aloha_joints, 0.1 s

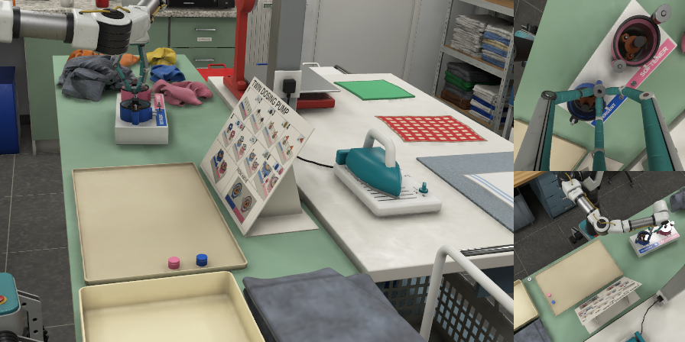R joints 82 9 -77 70 -102 97 -114, 565 84 143, 0 0 -100, 99 -13 0, 17, tips 0 -19 199, 17 10 199, -6 3 199. Torso joints 415. Base. Camera 24 -1851 752, 42 82 -40, 90 -43 7
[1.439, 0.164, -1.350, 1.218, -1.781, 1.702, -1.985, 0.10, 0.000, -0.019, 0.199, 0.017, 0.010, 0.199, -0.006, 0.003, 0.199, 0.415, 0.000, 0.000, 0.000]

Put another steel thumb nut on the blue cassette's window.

[1.440, 0.167, -1.350, 1.219, -1.781, 1.701, -1.986, 0.01, 0.000, -0.013, 0.197, 0.011, 0.005, 0.197, -0.002, 0.000, 0.198, 0.415, 0.000, 0.000, 0.000]
